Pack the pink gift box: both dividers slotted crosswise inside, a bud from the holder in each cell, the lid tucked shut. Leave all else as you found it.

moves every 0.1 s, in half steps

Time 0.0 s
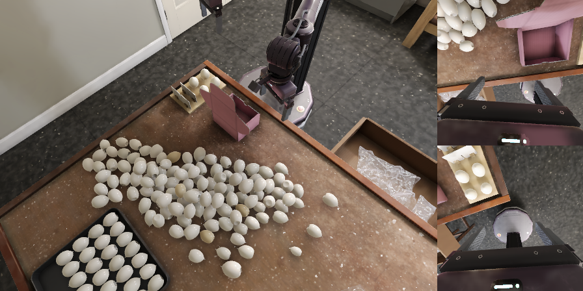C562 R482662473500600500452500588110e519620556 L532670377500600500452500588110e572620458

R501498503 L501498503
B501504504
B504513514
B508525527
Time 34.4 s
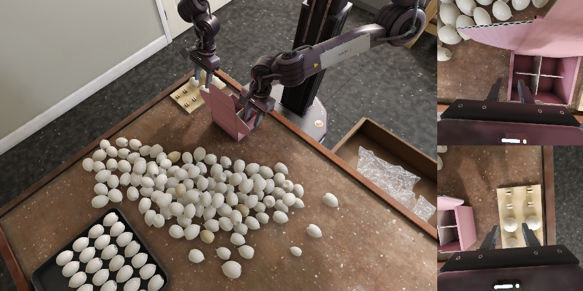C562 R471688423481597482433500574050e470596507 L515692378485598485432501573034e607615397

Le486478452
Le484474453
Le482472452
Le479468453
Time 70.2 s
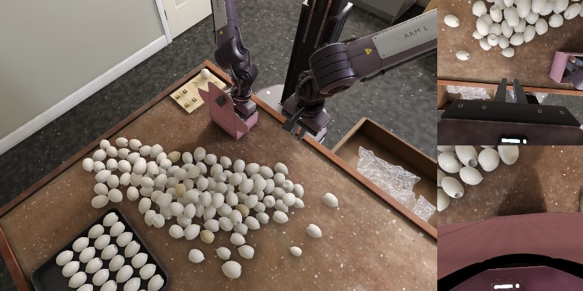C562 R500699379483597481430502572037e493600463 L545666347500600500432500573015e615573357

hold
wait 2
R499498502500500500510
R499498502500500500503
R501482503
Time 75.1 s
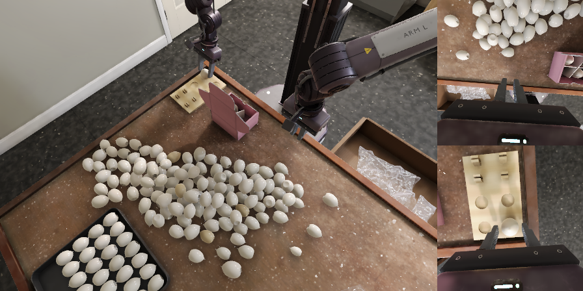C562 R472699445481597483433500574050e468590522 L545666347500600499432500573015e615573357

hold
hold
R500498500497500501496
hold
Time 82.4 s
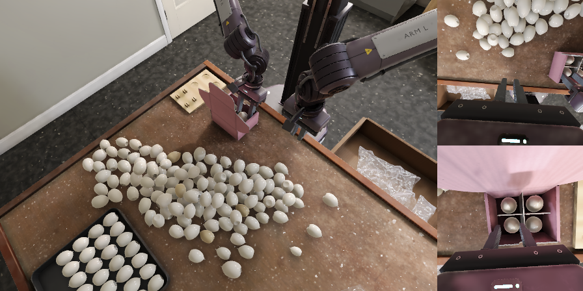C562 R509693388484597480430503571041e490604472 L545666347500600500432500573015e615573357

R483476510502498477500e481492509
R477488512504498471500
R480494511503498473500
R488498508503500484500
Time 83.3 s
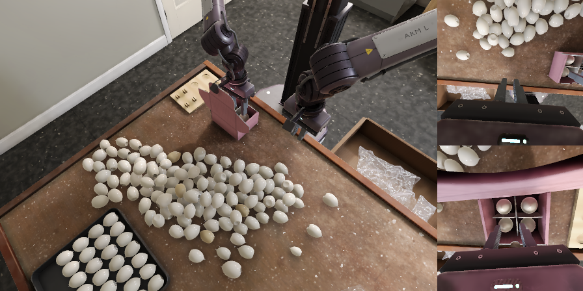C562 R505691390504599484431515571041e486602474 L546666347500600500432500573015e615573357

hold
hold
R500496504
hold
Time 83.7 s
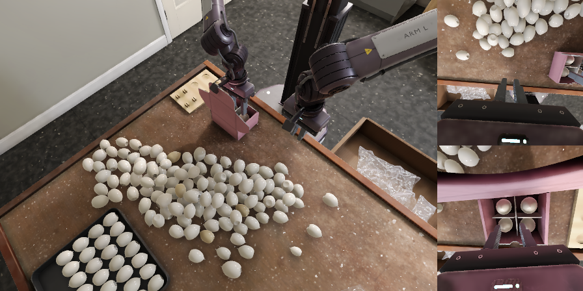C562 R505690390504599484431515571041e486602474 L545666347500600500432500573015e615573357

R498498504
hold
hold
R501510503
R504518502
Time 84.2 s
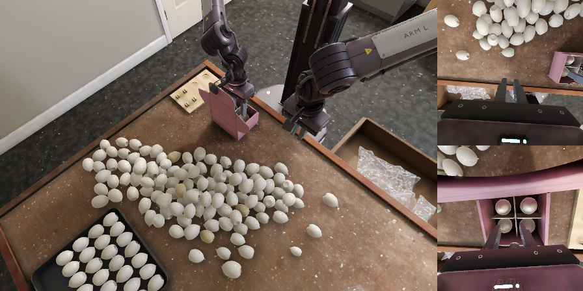C562 R504692390504599484431514571041e486602474 L545666347500600500432500573015e615573357

R507514499
R508506497
R507502494
R507496494
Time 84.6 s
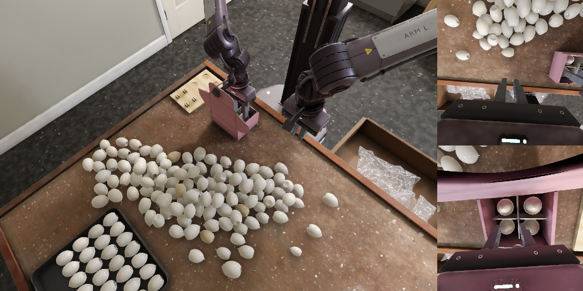C562 R506694388504599484431515571041e488603472 L545666347500600500432500573015e615573357

R502480501
R497462507
R493454510
R494458508
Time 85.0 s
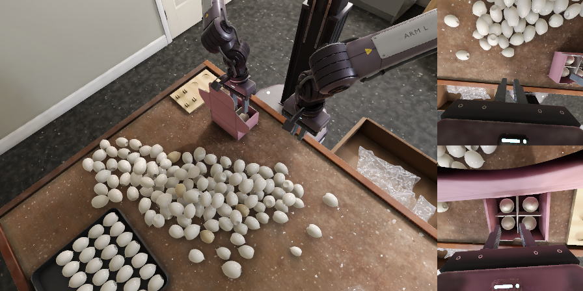C562 R505686389504599483431515571041e486602474 L545666347500600500432500573015e615573357

R498474505
hold
R498498504
hold
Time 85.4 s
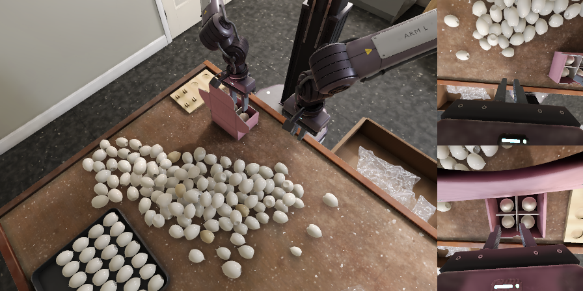C562 R505684389504599484431515571041e485602475 L545666347500600500432500573015e615573357

R498496505497496501500 L498498504500502500510
R485480519493484506500 L488496508497516501500
R468460536491470511500e453482540 L475494513494532504500
R455444548486458516500 L466492518493540506500
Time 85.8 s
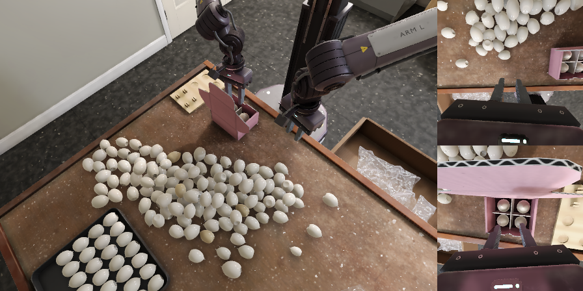C562 R500678394501598478419514558041e480600480 L542665348498600497445501584025e614573357

R447436555484450521500 L462492520493544506500
R443434558481446522500 L461492518493546506500
R441438548480444520500 L462492516493546506500
R435458523472442514500 L462494516491548505500e475492497
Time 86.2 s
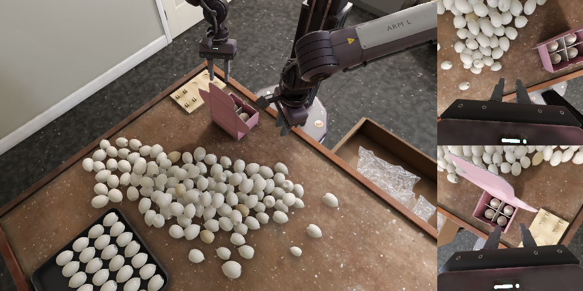C562 R487664405499593463402506518041e466591500 L533664352492599494478504597025e610573356

R427478496463442510500 L462494516491548505500
R435492484464454506500 L462492516493546506500
R453500483475468502500 L463494519493546506500
R476500489487484501500 L464494517493546506500
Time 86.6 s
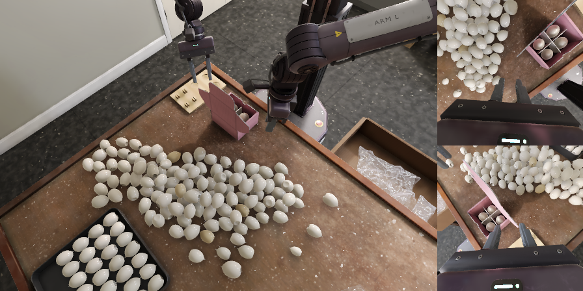C562 R474663402510583444401503486041e462584513 L524663355486599492514510599025e606572356

L464494517492546507500
L466494518493546506500
L466492518493546506500
L461492518492546507500
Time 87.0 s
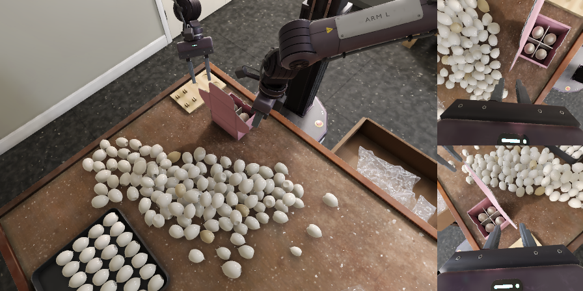C562 R474663401511582444401503485041e462584513 L517662358479598493543516589025e602571356

L464494517493546506500
L468494517494540504500e474490499
L474494515494532504500
L488496508497520503500
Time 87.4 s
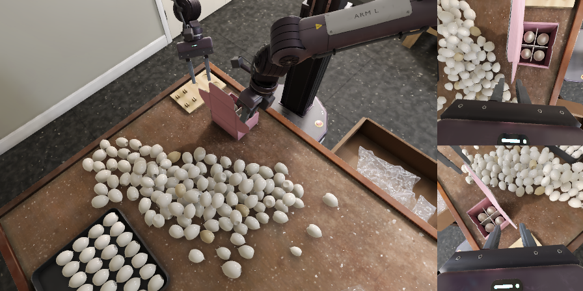C562 R474663401511582444401503486041e462584513 L509661362474596496569522569025e598569356

R502498501 L498496504
hold
hold
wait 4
R504498500 L504500500
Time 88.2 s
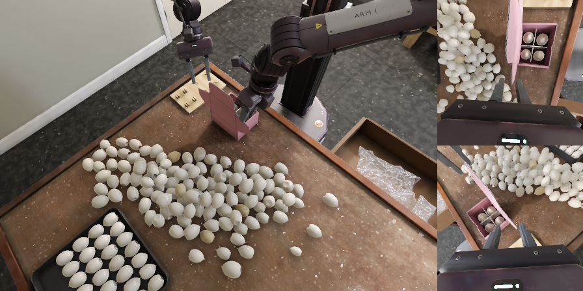C562 R474663401510582444401503486041e462584513 L509661362473596496569522568025e598569356

hold
hold
hold
R504510491500498500500 L500520500509502491494
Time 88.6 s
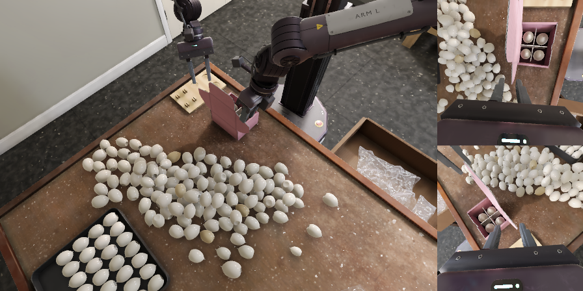C562 R474663401510582444401503486041e462584513 L509661361473596496569522568025e598569356

R505522480501498498500 L500540500518504480500
R504528476503506493500 L497546503521504479500
R505528478503516488500 L496542505516502483494
R508524482502522486500 L500526504509500491500
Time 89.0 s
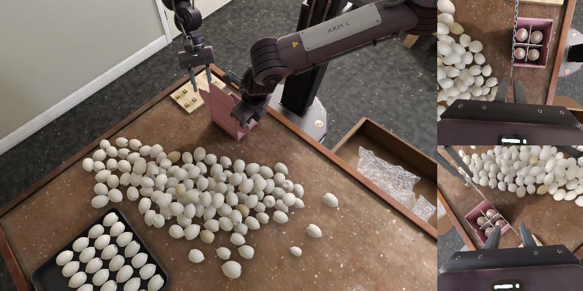C562 R475669396512582445401508490041e464588507 L508671361488599510573502568014e585573360

R507520484501522487500 L505506504503500497495
R506510492501512494500
R505502498501504498500 L504496502500498500497
hold
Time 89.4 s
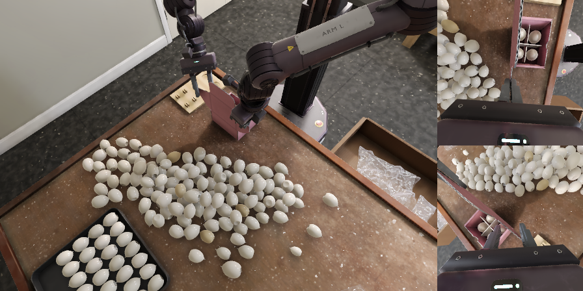C562 R476672394512582444401514501041e466591505 L508671362489599512572500569002e584573361

L500500500498500499497
hold
R501498503
R501498503501504498500 L503498503500498500504
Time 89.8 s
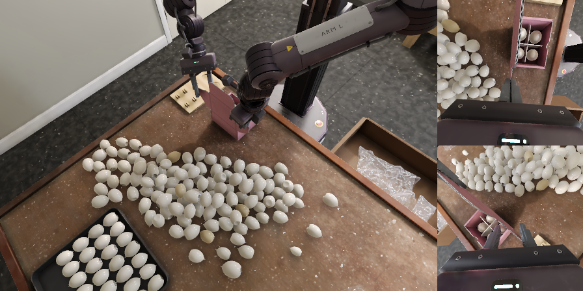C562 R476672393511582444401514501041e466591505 L508671362489599511572500569001e584573361

R504498502503524484500e502504495 L505498504500490500500
R508498501506546468500 L507498508500478500500
R512498503506556461500 L509498510500464500500
R515498505506556461500 L511498514500452500500
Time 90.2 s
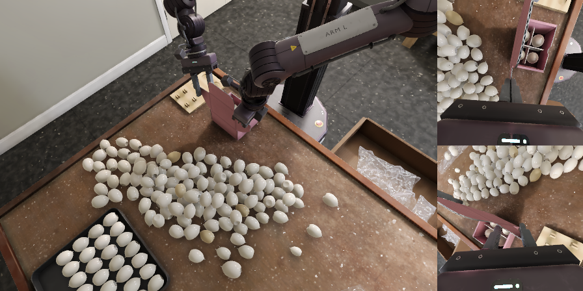C562 R477672394512582444411533530041e468593506 L509671363487599509560500580001e587575360

R515498505508558462500 L512498516500442500500
R517500506509560460500 L509498519500436500500
R517500506507552466500 L506500520500434500500e511516505
R515500505504542471500 L504500521500434500500e506514507
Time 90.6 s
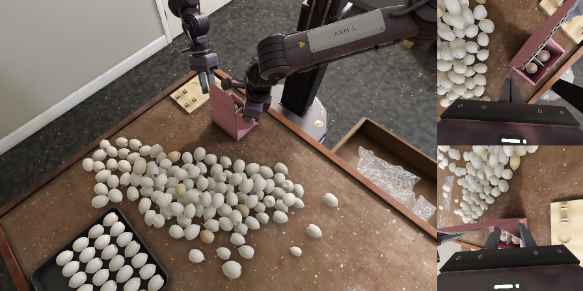C562 R480672395511582444444551565041e472598508 L511671367484599502517500599002e592579361

R516498503504536476500 L502498521500434500500
R516498503504534476500 L501498522502434501500
R517500501504532477500e510512498 L497500521502436501500
R517500497503526484500 L496498518500440500500
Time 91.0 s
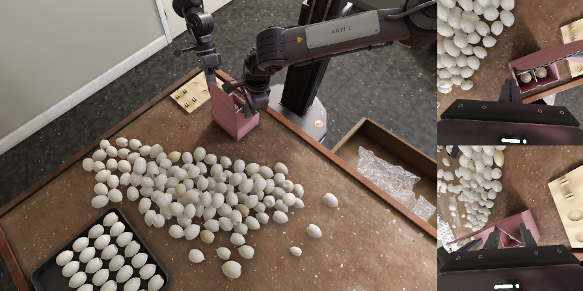C562 R484672395511582444474557578041e475601509 L510671371485599495467500594002e592583363

R521500496500516491500 L497500516498444504500
R523500497496508498500 L494500517498448505500
R525502498491496511500 L498502519494456508500
R526504501486486522500 L501506518489466515500e510512507
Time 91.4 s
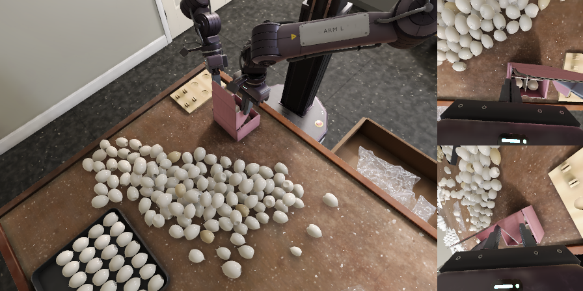C562 R488672394508581441479559578041e478603511 L509672374485598486433501574002e591588367

R524508504482484529500 L508508517485478519500
R523510508480484535500 L511510516481488522500
R519512511477486536500 L513512515481496522500
R517512512477486536500 L514514513479500521500
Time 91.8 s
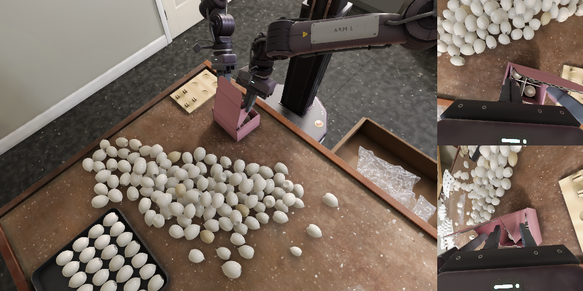C562 R493675395497572430455561565041e480603517 L511674378472591470425498566002e599590366

R515514511480488535500 L510516511479500521500
R513514510480490535500 L509516510479502521500
R512514508481490533500e514512498 L509516510480502520500
R509516510482492531500 L509516510480502520500
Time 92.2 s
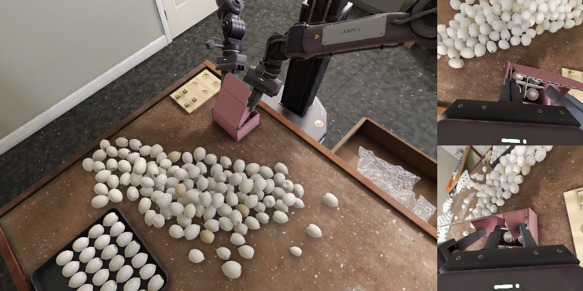C562 R496678398488560421436556553041e483605520 L513677380459581458425497566002e600586363

R507514518481494533500 L509518510478502521500
R508512530481494533500 L508518506476504520500
R505508537483496528500 L509518504477504518500
R502502540487498520500 L507516503477504516500
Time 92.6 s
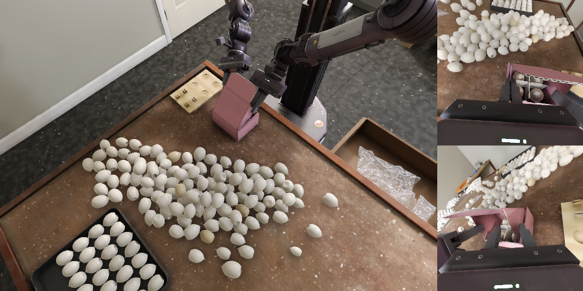C562 R497681403479542412420544541041e488608521 L515682381446564445427498569002e584582365

R498498543489498515500 L505514504480504515500e463532538
R492496547492500507500 L503514503484504512500e510564542
R478484558501502498500 L510514502486502511500e523566541
R469476565508500493500 L508508501489500510500e519552537
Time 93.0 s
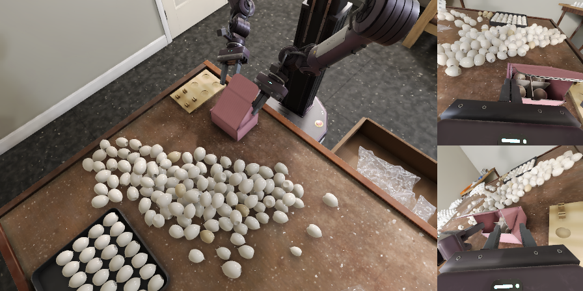C562 R494680415477537410418542538041e487605528 L515685382438550439429500571002e580592374

R474482543507500494500 L505504502493500506500e513530521
R492494514502500496500
hold
hold
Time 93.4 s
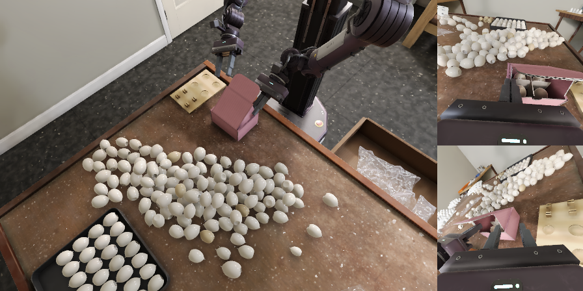C562 R491678420478540411419543539041e483600533 L516686382437547437430501571001e582596377

hold
hold
R490498487509488491540 L502498501500500500490
R476496472515476481540 Le510502498
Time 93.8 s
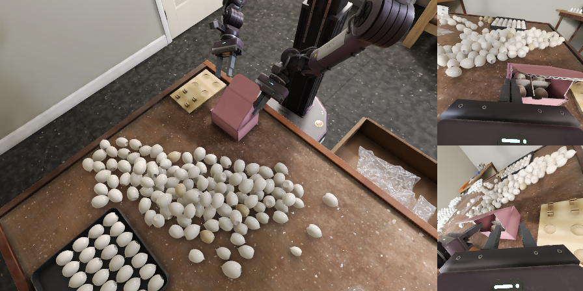C562 R490678419483543411419545537041e481598533 L516686382438547437430501571002e582596377

R463494461522468475540 L500498500502500501500
R460494458526462470540
R458490457527460468540
R459490460528460467540
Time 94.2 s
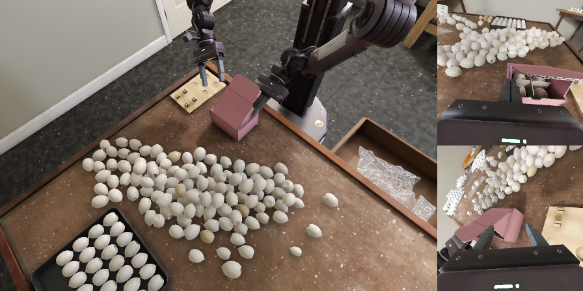C562 R482677409516558420421556525077e469589525 L516686382438547438429500571001e583596376

R461488461528460467533e457478395
R465488460527462468500
R479492453525466474500 L504496500501500498500
R502500446519468478500 L504494500503500497500e517500490
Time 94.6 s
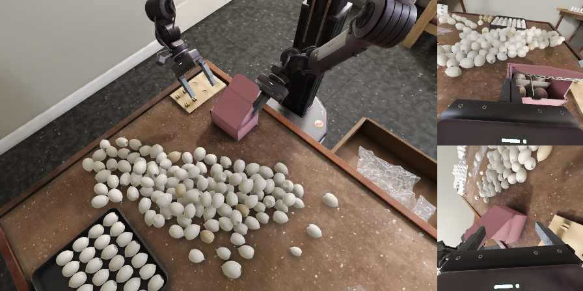C562 R474675400551564443430570516110e462586499 L516685382438548438429500571001e583595376

R530510439509478489500 L503492499508500493500e538496480
R555520435503488499500 L501486498513500486500e553488469
R569528443498492504500 L501484498515500485500e559484467
R567528449496494505500 L501484498515500487500
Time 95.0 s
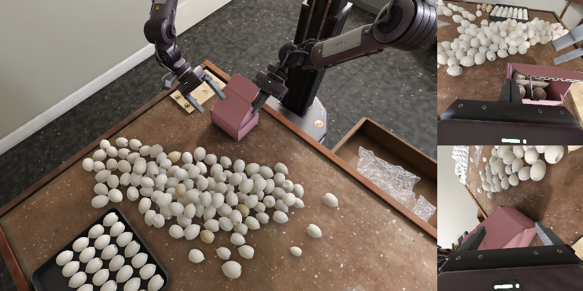C562 R484679386561563452432573510110e469587475 L515683381443559443430500571001e593593370

R556524464 L499486497511500490500
R541516481499500502500 L498490499507500494500
R522508495
L499496502500500500500
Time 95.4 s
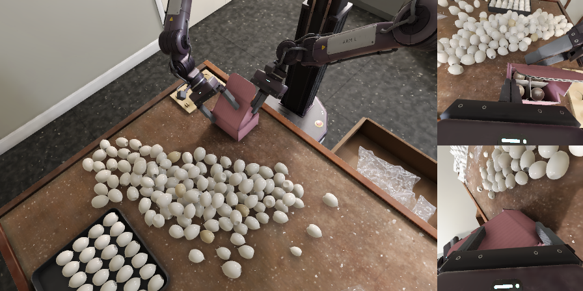C562 R493684380560564452431572508110e475590470 L515681381446566447430500571001e599592368

L499498502
hold
hold
hold
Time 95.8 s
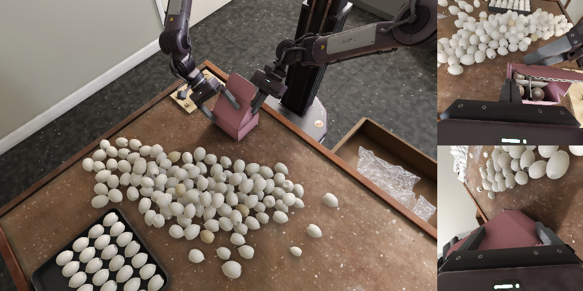C562 R493684380560564452431572508110e475590470 L515681381447566447430500571001e599592368

hold
R502498505
hold
hold
hold
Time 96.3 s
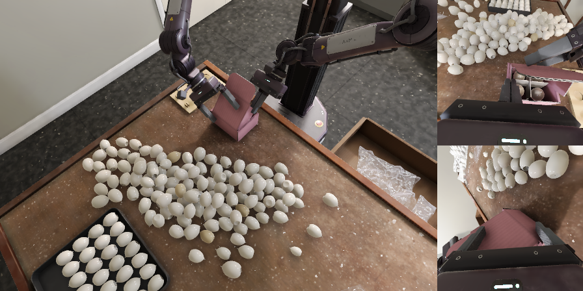C562 R493684381560564452431572508110e475590471 L515681381447566447430500571001e599592368

L502498501499500502540
L502498501499500502540
L501498503500500500540
L501498503500500500540
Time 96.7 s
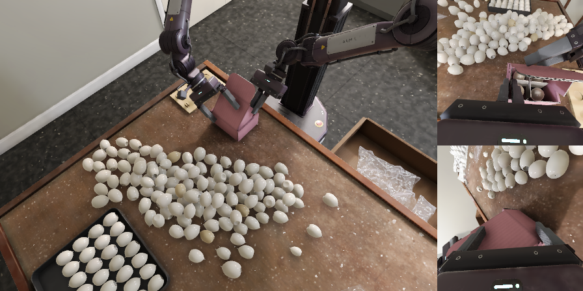C562 R493684381560564452431572508110e475590471 L515681381446566447430500571014e599592368

L501498503500500500540
L502498501500500500530
hold
hold
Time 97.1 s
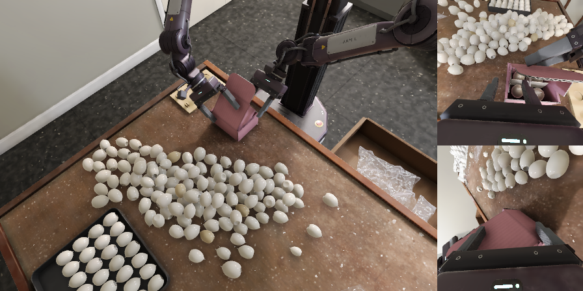C562 R493684381560564452431572508110e475590471 L515681381447566447430500571051e600592368

L507494508
L519478522
L524460535
L522448549497500501500e465480491
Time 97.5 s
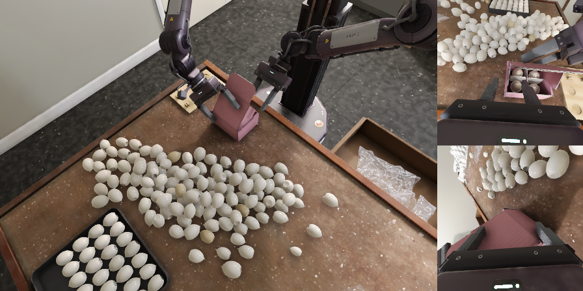C562 R493684381560564452431572508110e475590471 L519675386446566447430500571051e599590366

L514440561e436474496
L507438567
L500438559501500498500
L482440540505498494500
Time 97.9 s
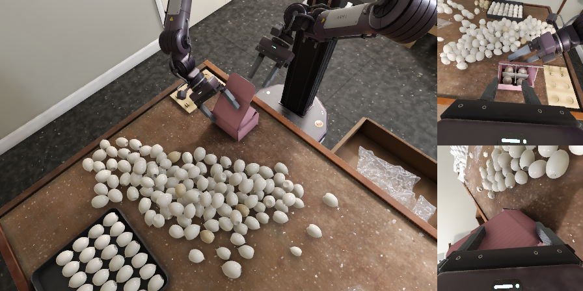C562 R493684381560564452431572508110e475590471 L519662399447567448430500571051e583583366

L467446520511498490500
L467454505512500488500
L477468492509502491500
L488484492
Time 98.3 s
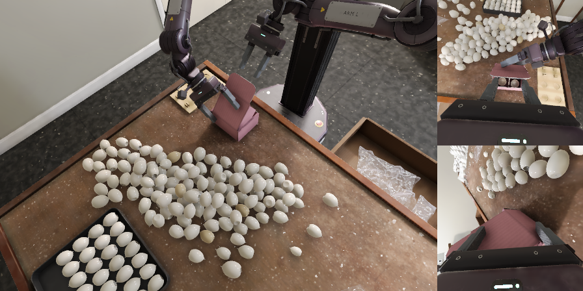C562 R493684381560564452431572508110e475590471 L512653399453575453430500571051e600593368

L496496498500500500500
hold
hold
hold
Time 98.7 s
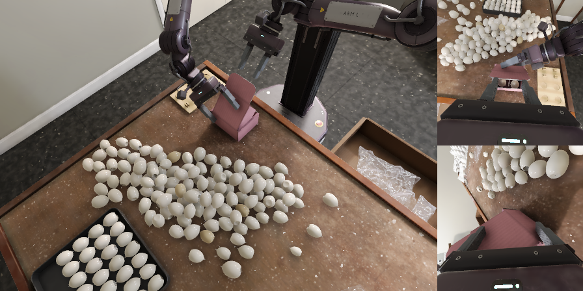C562 R493684381560564452431572508110e475590471 L512653399453574453430500571051e601594369

hold
hold
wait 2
L502498505
hold
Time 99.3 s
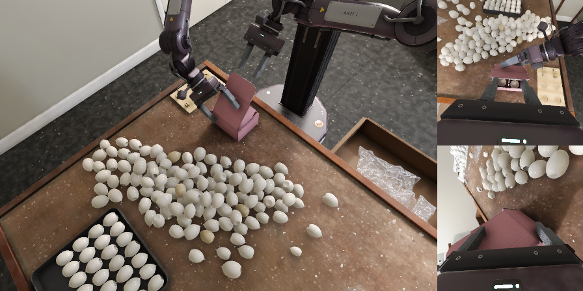C562 R493684381560564452431572508110e475590471 L512653399453574453430500571051e601593369

hold
hold
R502498501499500502500 L493504497507500494500
L487512490511500490500
L494518484509500491500
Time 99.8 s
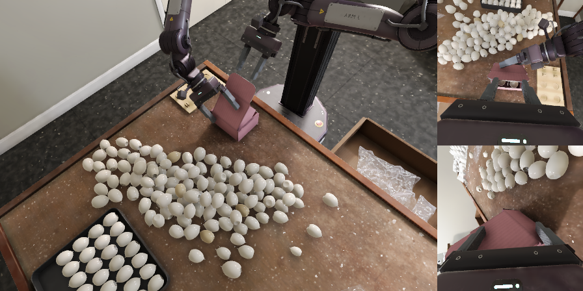C562 R493684381560564452430571508110e474590471 L510655398456578456429500571051e608601376

L494514489504502495500
L496510494502500496500
R503500503497498501500 L498506499501500498500
L504510506
